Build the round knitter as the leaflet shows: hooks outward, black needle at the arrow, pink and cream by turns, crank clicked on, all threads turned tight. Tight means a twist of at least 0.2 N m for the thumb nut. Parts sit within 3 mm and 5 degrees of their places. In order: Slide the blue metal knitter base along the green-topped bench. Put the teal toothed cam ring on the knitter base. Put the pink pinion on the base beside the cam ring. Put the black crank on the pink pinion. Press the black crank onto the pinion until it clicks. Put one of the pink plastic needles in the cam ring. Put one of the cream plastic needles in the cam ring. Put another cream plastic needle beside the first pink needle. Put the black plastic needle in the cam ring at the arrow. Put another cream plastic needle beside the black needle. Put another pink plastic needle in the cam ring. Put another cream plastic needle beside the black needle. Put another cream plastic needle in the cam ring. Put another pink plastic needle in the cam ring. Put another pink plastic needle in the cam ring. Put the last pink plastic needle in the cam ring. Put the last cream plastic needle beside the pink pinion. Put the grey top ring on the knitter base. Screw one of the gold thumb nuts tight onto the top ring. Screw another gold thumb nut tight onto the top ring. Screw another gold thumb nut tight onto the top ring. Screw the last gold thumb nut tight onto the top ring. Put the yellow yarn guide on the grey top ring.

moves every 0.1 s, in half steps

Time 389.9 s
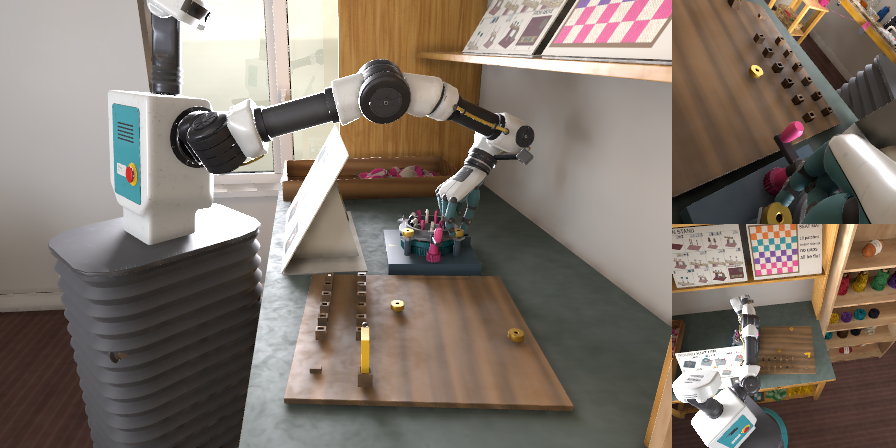C521 R567599501500600500412500452008t512530624i516563624m506545562r490543556l478541551e521522487

hold
hold
R498496498500508500500t516542477i508464481
R498496498500512500500
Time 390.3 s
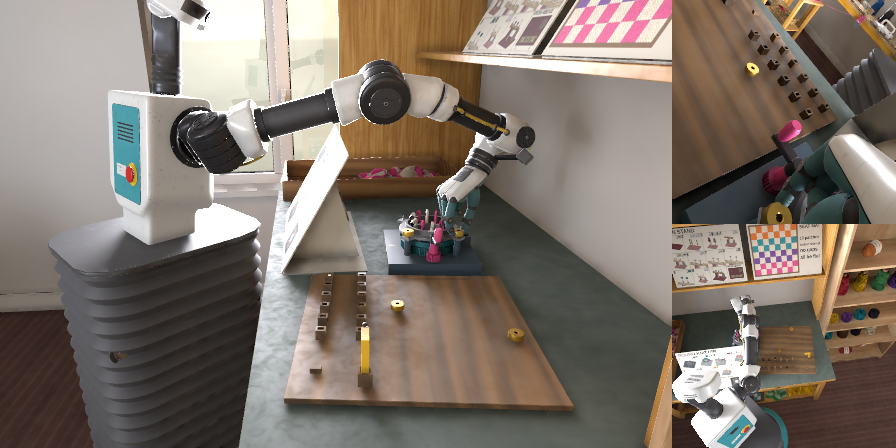C521 R567599501500600500411500454008t512530624i516563624m506545562r490543556l478541551e521523487

hold
R496496498500506500500
hold
hold
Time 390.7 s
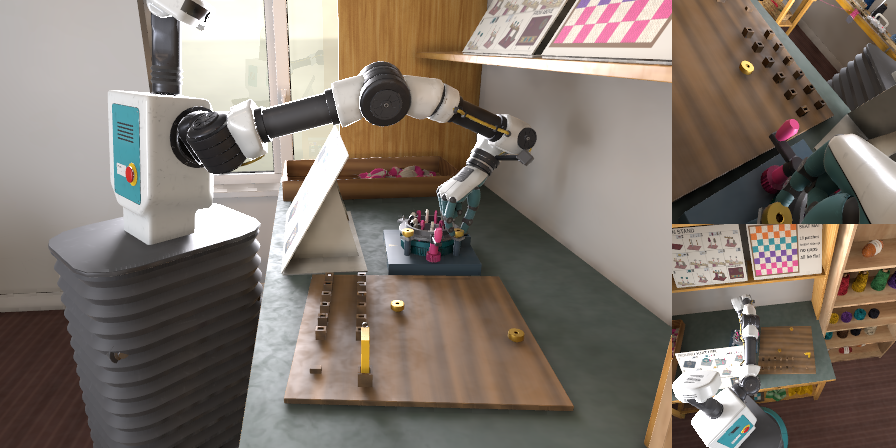C521 R567599501500600500409500458008t512530624i515563624m506545562r490543556l478541551e521523487

Rt514533486i506472488
Rt505512497i501490497
Rt500499500i500501500
Rt500497500i500503500
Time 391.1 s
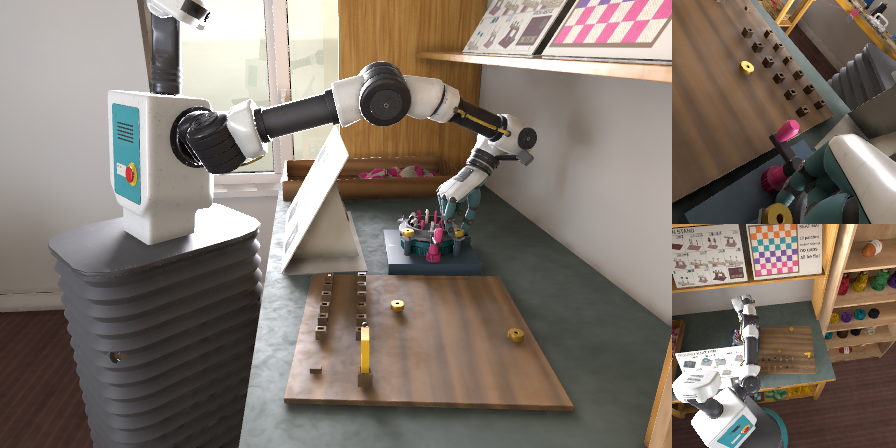C521 R567599500500600500409500458010t511529624i515564625m506545562r490543556l478541551e521523487

Rt501496500i500505500
Rt503493500i500508500m500499505r500500503l500500503
Rt504494500m500499506r500499504l500499503
Rt503497500i500501500m500500506r500498507l501498506
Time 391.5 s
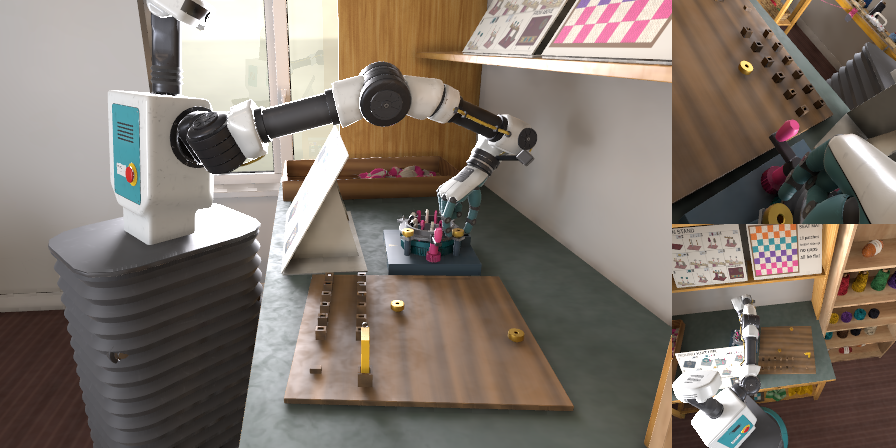C521 R567599500500600500409500459021t514521624i515572625m506544567r490542559l478541554e521523486

Rt501500500m500500506r500499504l500499504
Rt500501500m500500505r499501504l500500503
Rt500501500m500499504r500500502l500500502
Rm500500502r500500502
Rm500500502
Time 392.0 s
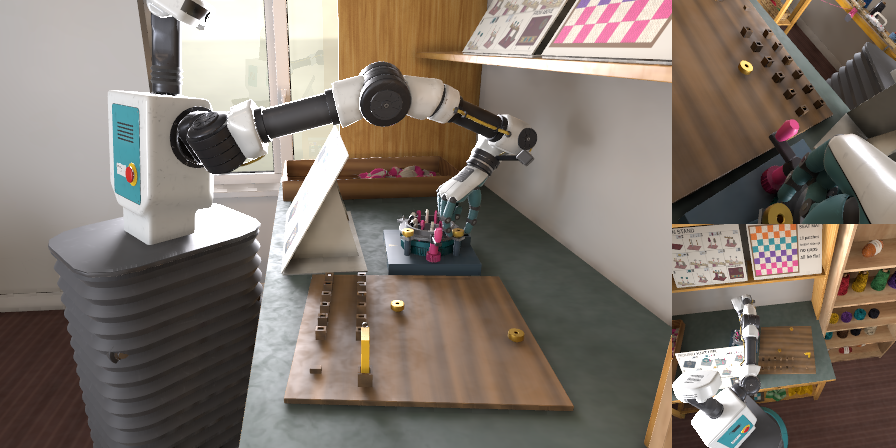C521 R567599500500600500409500459019t515522624i515571625m506543574r490541565l478540558e521523487

Rr500499501l500500501
R496486500t500499500i500502500r500499501
R496470500
R495448488502498498500r500500501l501499501
R492426470502492498500
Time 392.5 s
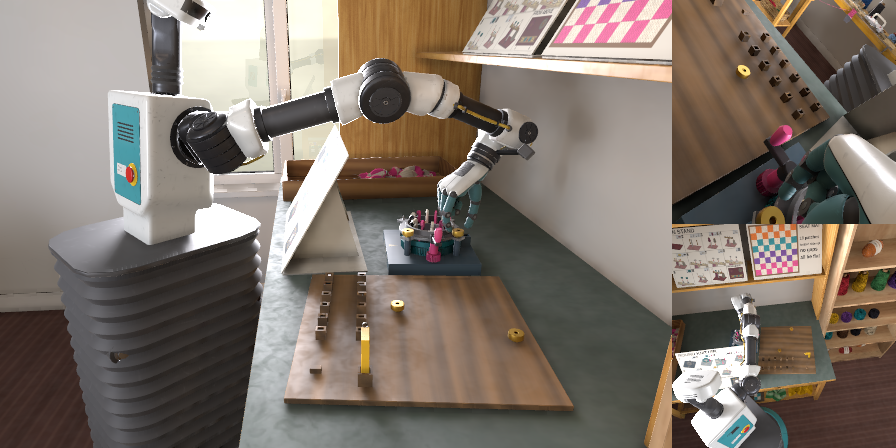C521 R567594500500600500409500458021t515521624i515572625m506544575r490540566l478539559e520521485

R484430437500484500500
R470456406498476500500
R462486382498470500500
R466498376500468500500
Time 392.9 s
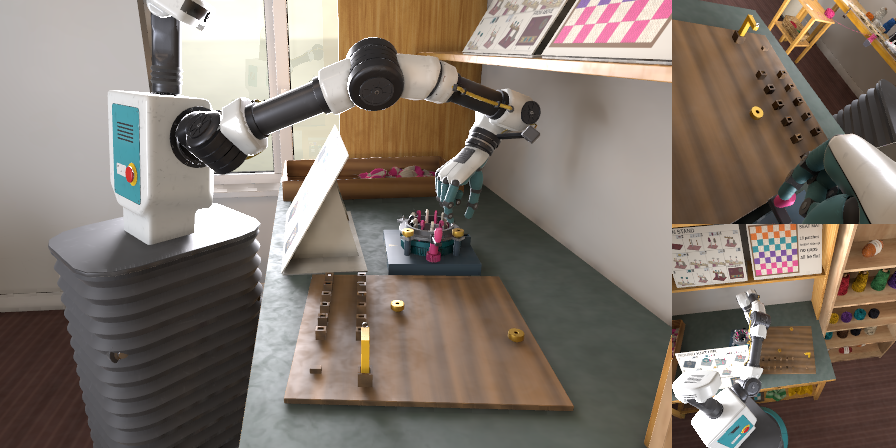C521 R563585484501600501416501446021t515521624i515572625m506544575r490540566l479539560e515514469

R480498373498468500500
R498498372498472500500
R514498373498474500500
R524498372498476500500
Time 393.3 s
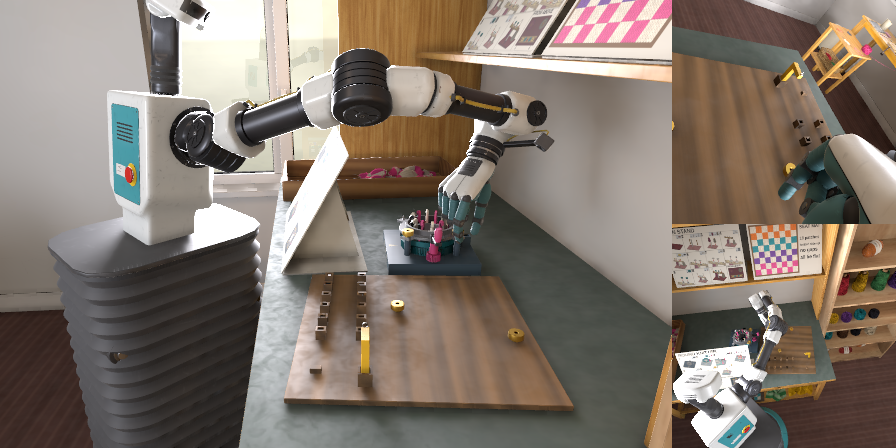C521 R562586460501600502428502430021t515521624i515572625m506544575r490540566l479539560e509519449

R530498372496476500500
R534496374496478500500
R538504377496480500500
R539518383498482500500
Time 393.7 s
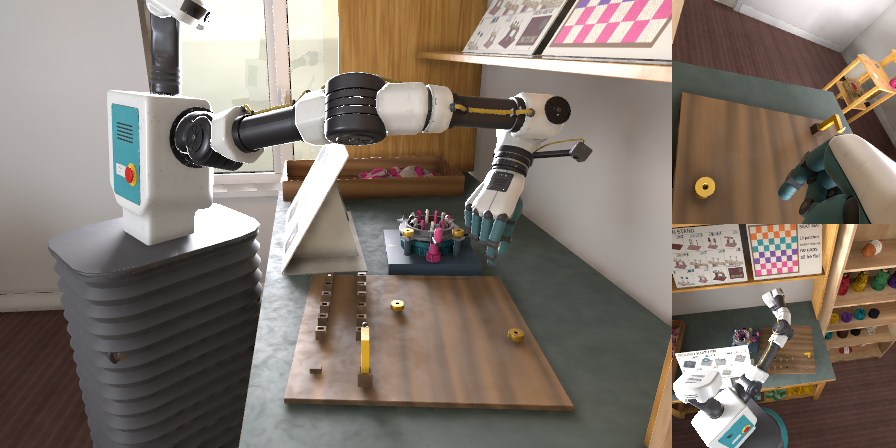C521 R568586438500600501438501421021t515521624i515572625m506544575r490540566l479539560e507526442

R530548408496486500500
R515582449496492498500
R505600482498496498500
R498594496
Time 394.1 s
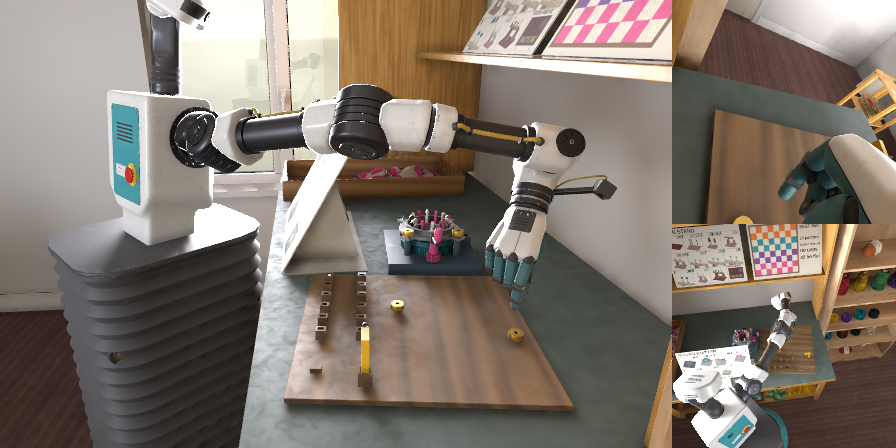C521 R573601424500600501445500417021t515521624i515573625m506544575r490540566l479539560e510531445

R496566498
R494530500
R496504500500500498500
R494494500
